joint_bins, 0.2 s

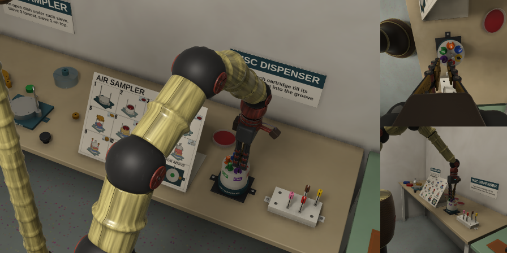R joints -11 28 27 80 2 45 -101, 656 132 941, -1 3 -100, 94 34 0, 19. Torso joints 263. Base. Camera -258 -481 2105, 53 49 -69, 71 -70 5

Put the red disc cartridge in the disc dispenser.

132 121 123 128 127 140 132 48 128 128 128 128
